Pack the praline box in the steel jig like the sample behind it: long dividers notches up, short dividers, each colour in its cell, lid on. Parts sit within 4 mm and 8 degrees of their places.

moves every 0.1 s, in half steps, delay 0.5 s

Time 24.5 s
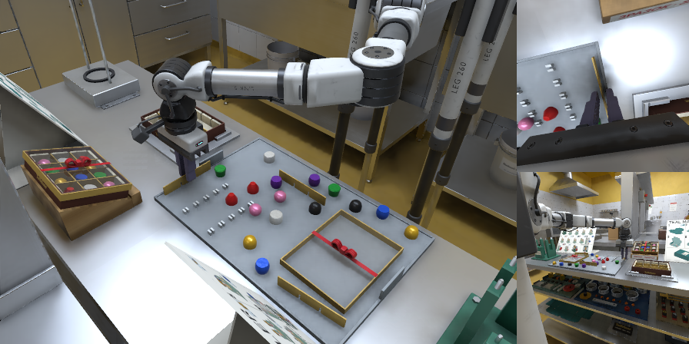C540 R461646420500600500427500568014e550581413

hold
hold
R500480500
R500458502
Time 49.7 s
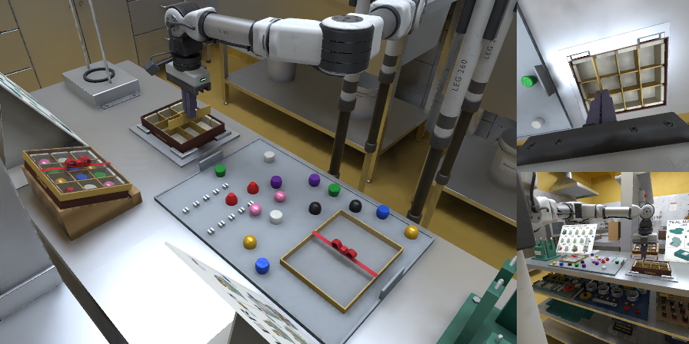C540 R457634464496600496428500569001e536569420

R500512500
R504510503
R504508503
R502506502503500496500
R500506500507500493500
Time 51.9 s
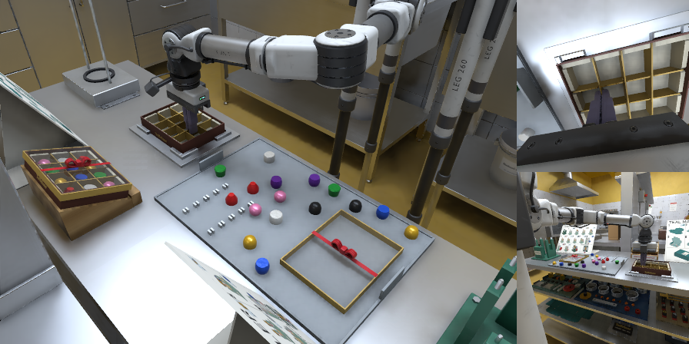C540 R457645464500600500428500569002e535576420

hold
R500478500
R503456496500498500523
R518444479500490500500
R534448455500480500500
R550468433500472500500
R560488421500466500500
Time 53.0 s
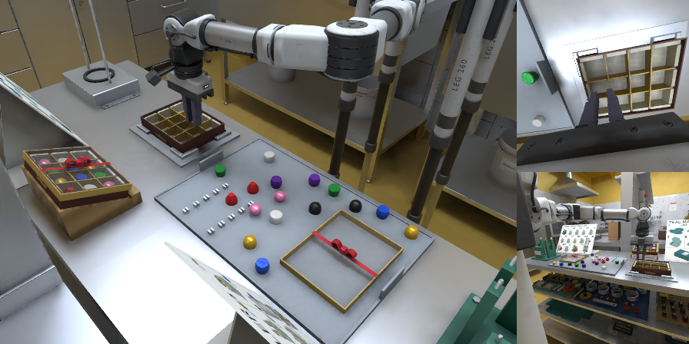C540 R462634458500600500422500562031e544570416

R565500416500462500500
R565502416500464500500
R563508417500464498500
R557514425500466498500
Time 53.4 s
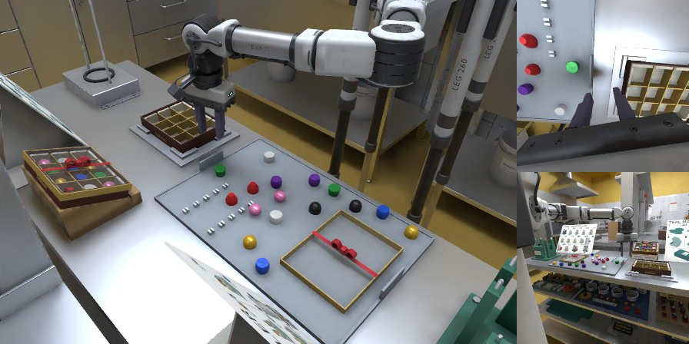C540 R476634440500600500408500539037e563570409

R539526450500478500500
R518534475500490500500
R505526493
R500512498
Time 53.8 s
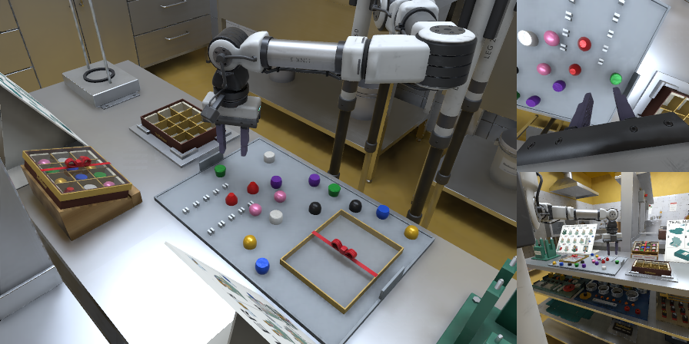C540 R490634423500600500401500513037e580569407

R500502500
hold
hold
hold
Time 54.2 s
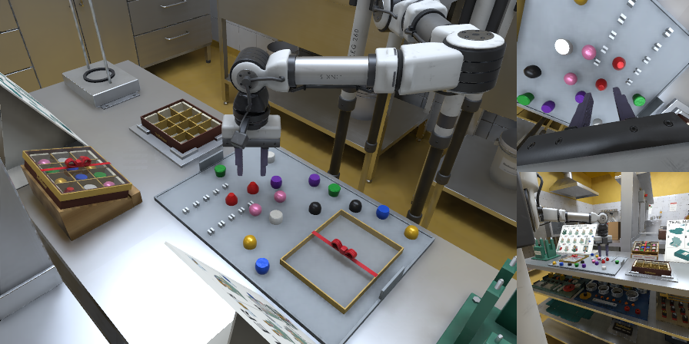C540 R497640414500600501400500498037e586572407

hold
R502516500500500500497
R502532500
R502538500
R500532500
R500520500
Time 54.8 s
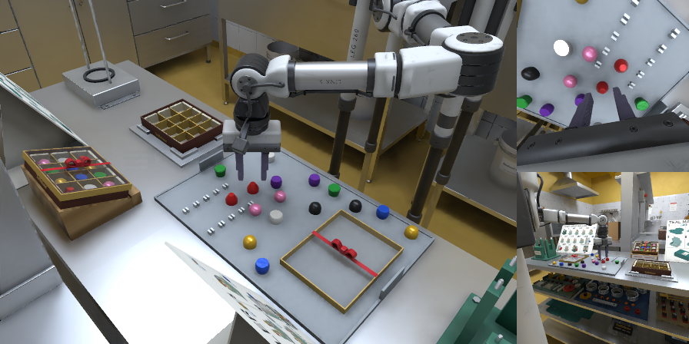C540 R497640414500600500400500498037e586572407

hold
hold
R500498500500500500497
hold
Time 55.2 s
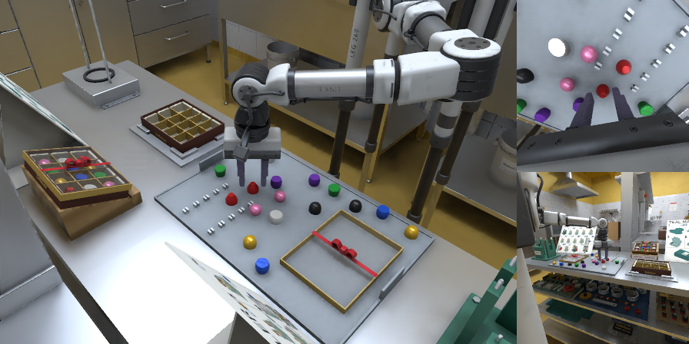C540 R497646414500600501400500499034e586575407

R500500500500500500497
hold
R500500500500500500497
hold
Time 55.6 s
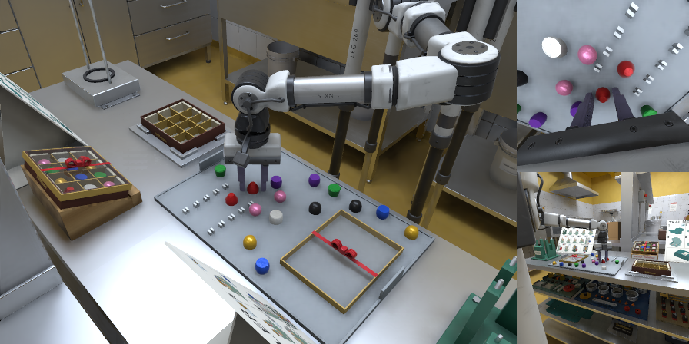C540 R497648414500600500400500499031e586576407

R500500500500500500497
hold
hold
hold
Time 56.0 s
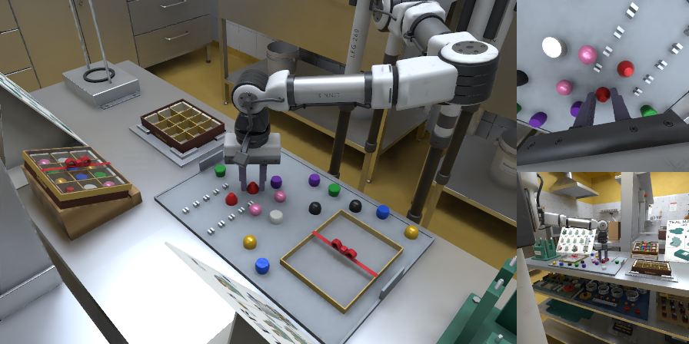C540 R497648414500600500400500499025e586576407

R500478500
R497454504
R485432516
R468426531
R445450551
R426480569
R416498577
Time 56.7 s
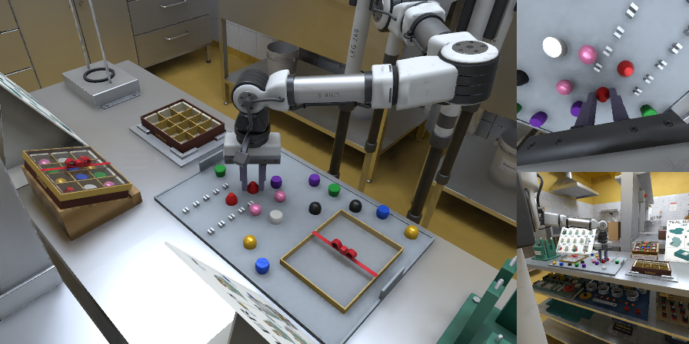C540 R497645414500600500400500498025e586573407

R418500577
R418500577e405510520
R418500577
R418502577
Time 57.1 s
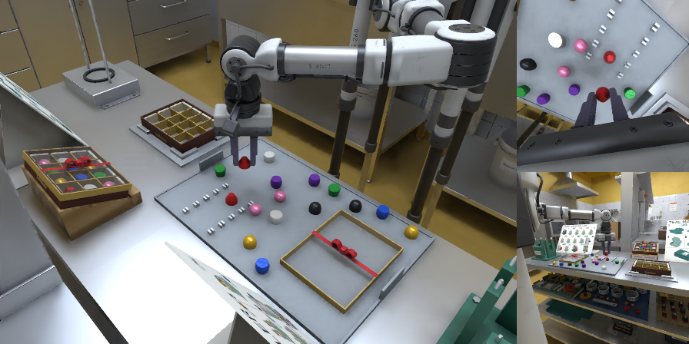C540 R489633422500600500400500499025e574568408

R420504576
R435518562
R454536543
R476540522
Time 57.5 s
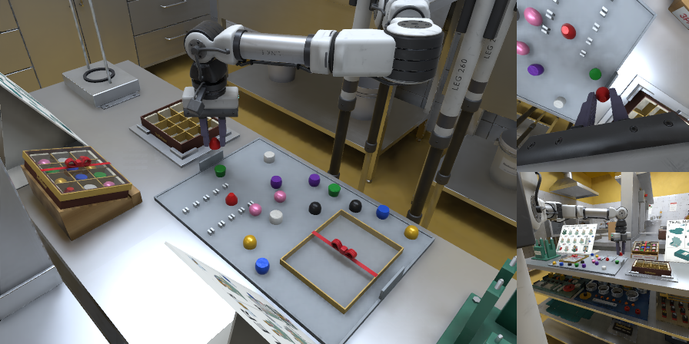C540 R471633438500600500400500498025e554569412

R493532507
R500518500
hold
R500502500
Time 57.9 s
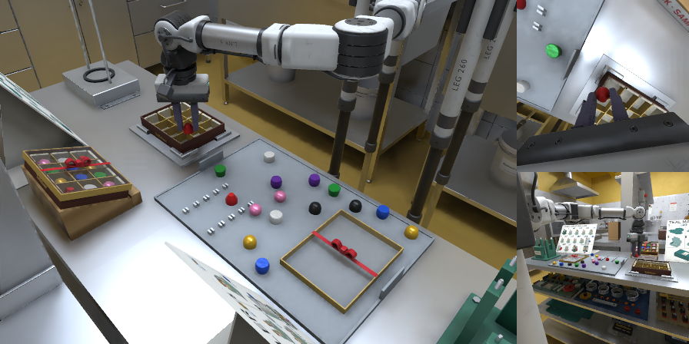C540 R456635452501600500400501498025e538571419

hold
hold
hold
hold
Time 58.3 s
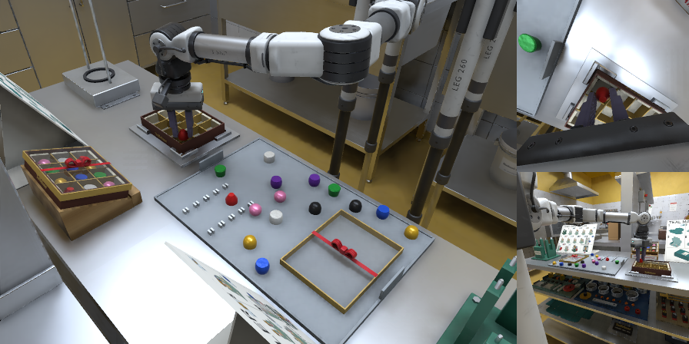C540 R454641454500600501400500498025e537574420

R500500500498500500504
hold
R500500500500500500500
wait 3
R500480498
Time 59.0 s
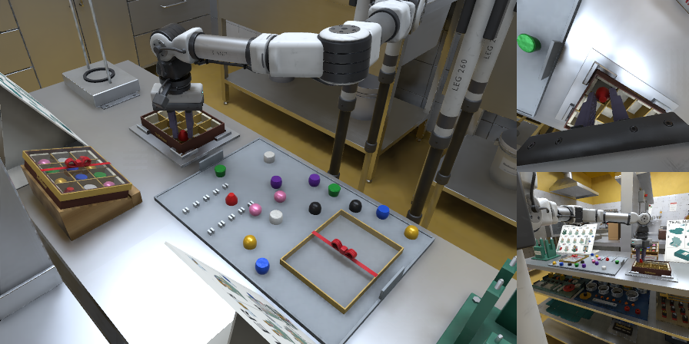C540 R454641454500600500400500498029e536574420

R505462493500500500508
R518460465
R533470435
R545484414
R550496407
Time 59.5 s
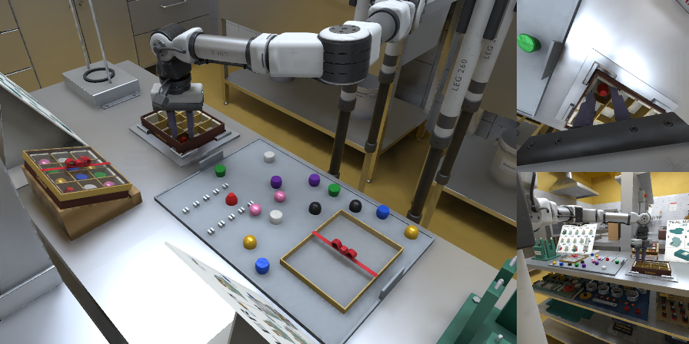C540 R454641454500600500400500498029e537573420

R551500405
R549500405
R548500407
R551500405
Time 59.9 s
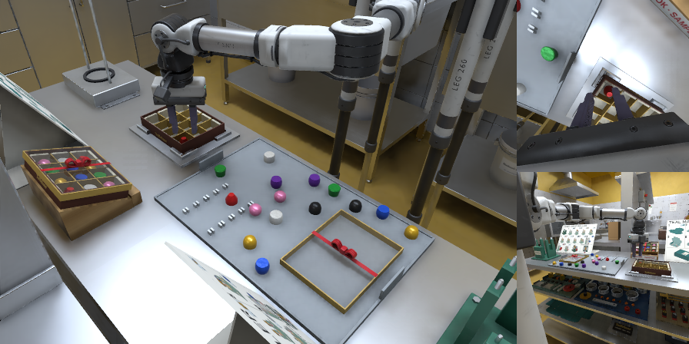C540 R459634444500600500400500498037e546569415

R551500405
R549500405
R548502407
R551502405
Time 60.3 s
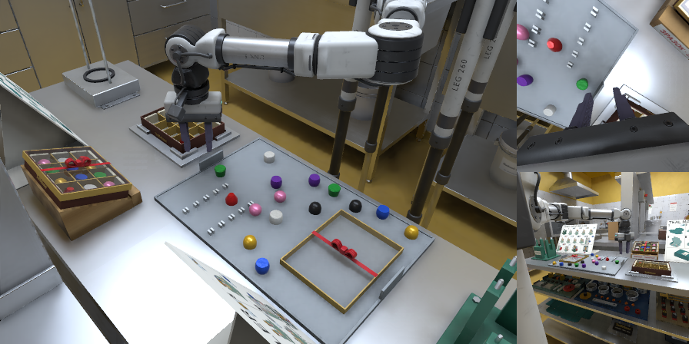C540 R469634425500600500400500499037e560569410

R551500405
R548500407
R546508410
R542518418
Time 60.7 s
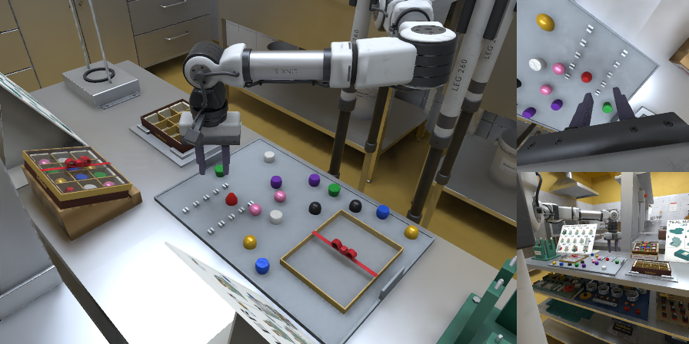C540 R480633405500600500400500499037e571570408

R529528446
R512532476
R503522494
R500510498
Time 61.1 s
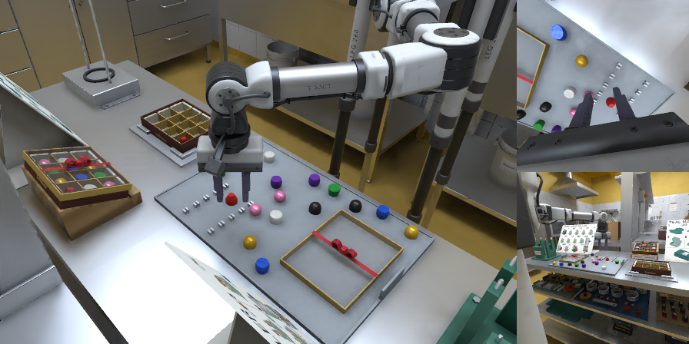C540 R491634385500600500400500499037e578571407

R500502500
hold
hold
hold
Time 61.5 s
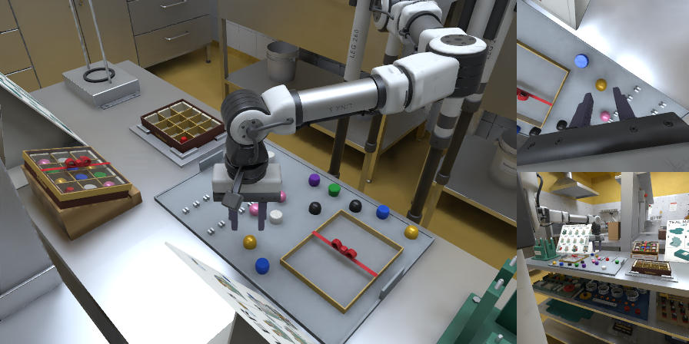C540 R496639376500600500400500498037e580574407

R500500500
hold
hold
R502514498500498500497
R504528499
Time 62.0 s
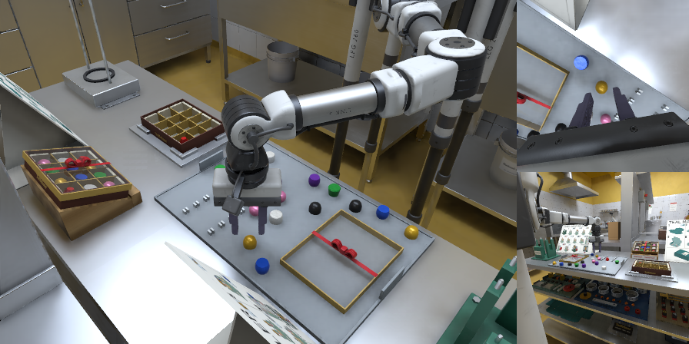C540 R496640376500600500400500498037e580574407

R504534499500500500500
R502530500
R500518500
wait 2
R500500500500500500497
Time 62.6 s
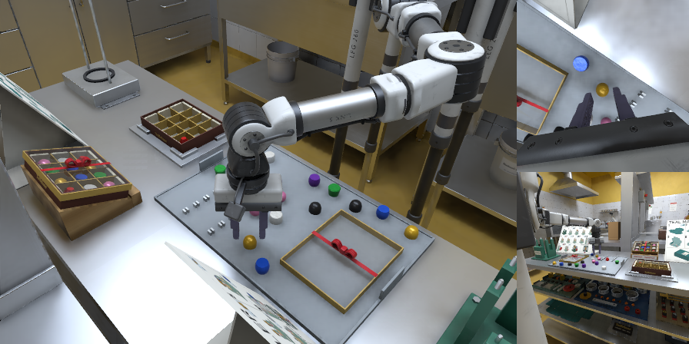C540 R497645375500600500400500498037e580576407

hold
R500500500500500500497
hold
R500500500500500500497
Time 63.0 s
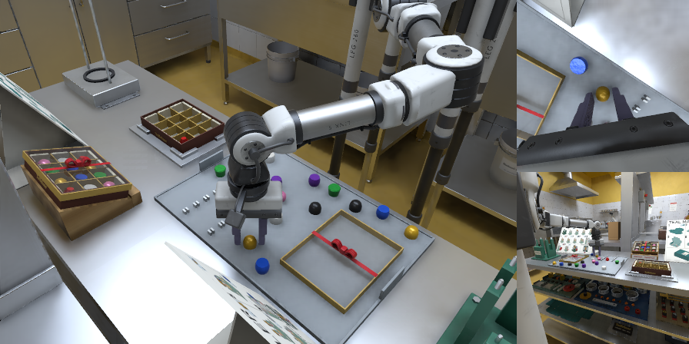C540 R497647375500600500400500498034e580577407

hold
R500500500500500500497
hold
hold
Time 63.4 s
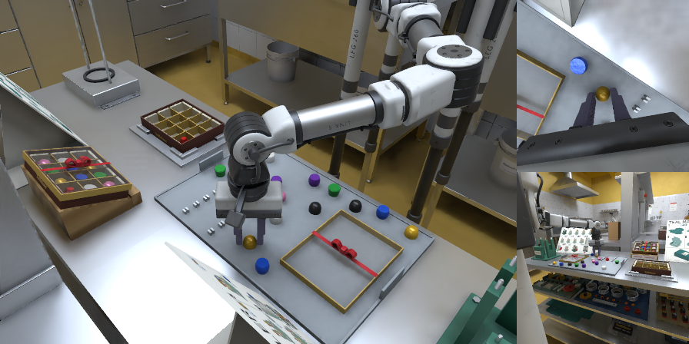C540 R497647375500600500400500498028e580577407

hold
R500480500
R500456502
R491434515
R482428533
R466448559e486482502
R454478579e475494502
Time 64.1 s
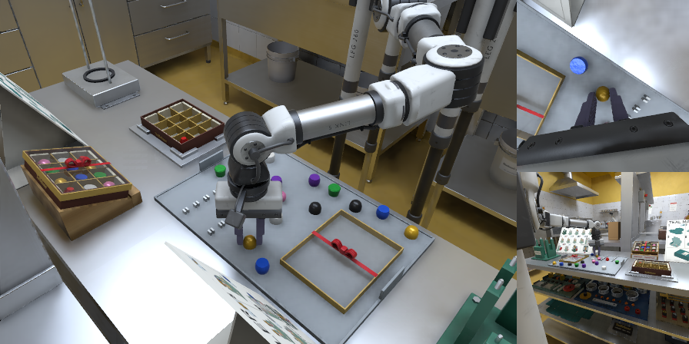C540 R497646375500600500400500498025e580577407

R446498592
R446500594
R447498595
R448500593
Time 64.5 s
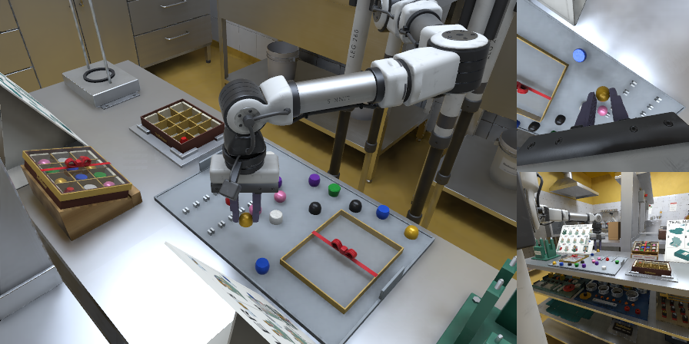C540 R493633382500600500400500498025e579570407

R446500592
R446500592
R447500595
R448500593
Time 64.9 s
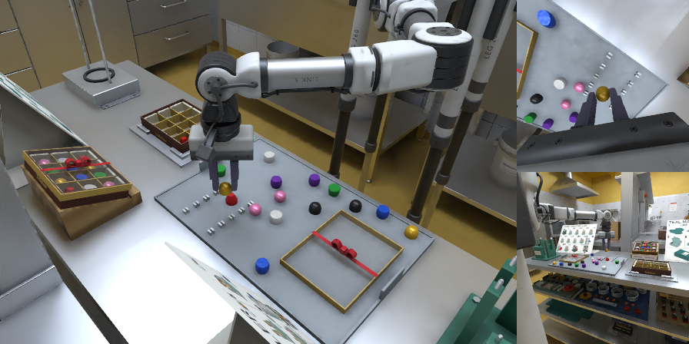C540 R481632401500600500400500498025e571570408

R448500593
R448500593
R446500594
R446500592
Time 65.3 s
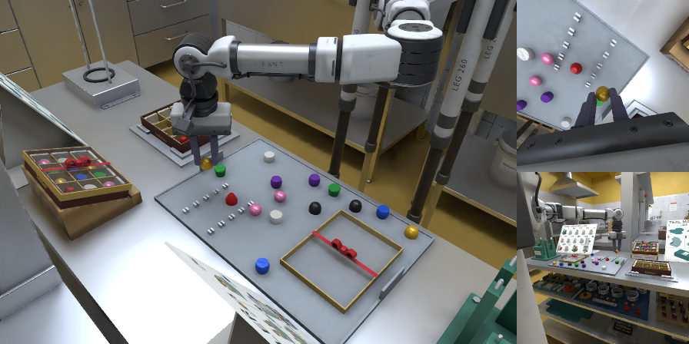C540 R470632421500600500400500498025e559569410

R448500593
R450504589
R462524569
R475544542
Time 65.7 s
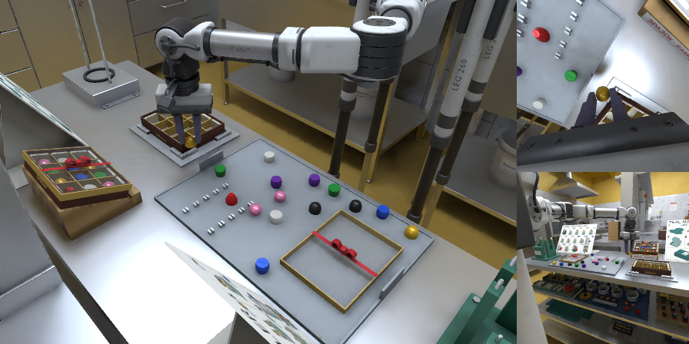C540 R459632440500600500400500498025e545569416

R489544516
R497532506
R500516500
R500508500
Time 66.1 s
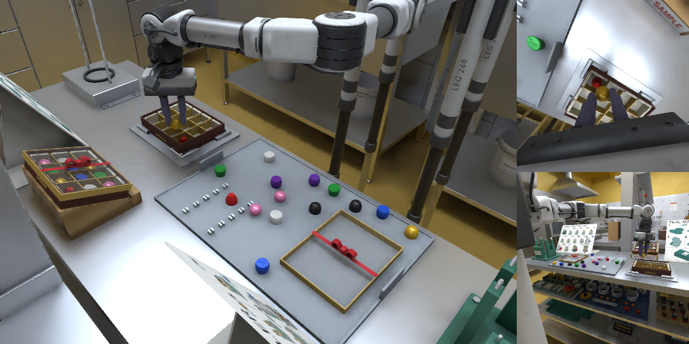C540 R448634458500600500400500498025e531570423

hold
hold
hold
hold
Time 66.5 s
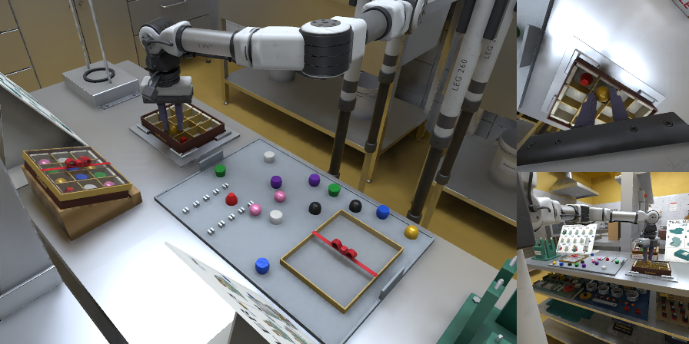C540 R447641460500600500400500498025e529573425

hold
R500500500500500500504
hold
hold
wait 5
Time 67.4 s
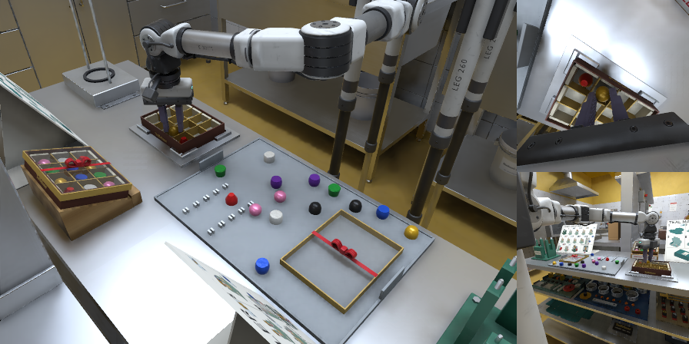C540 R447641460500600500400500498025e529574425

R502480498
R507460493500500500508
R527458470
R552472444
R569486427
R574496423
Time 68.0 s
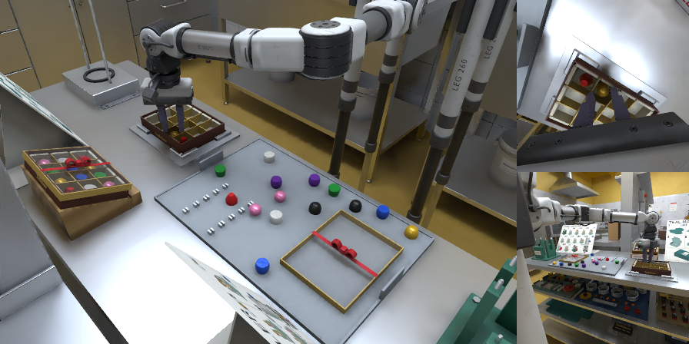C540 R447641460500600500400500498029e529573425

R574500421
R574502421e591502465
R572506423e588508470
R564516432
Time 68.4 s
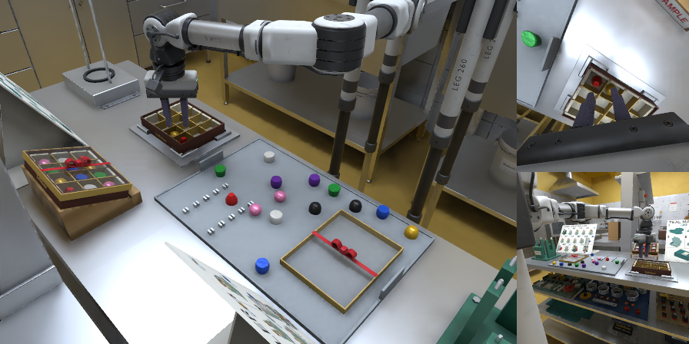C540 R454634452500600500400500498037e540569418

R542526454
R520534479
R507526495
R502512498
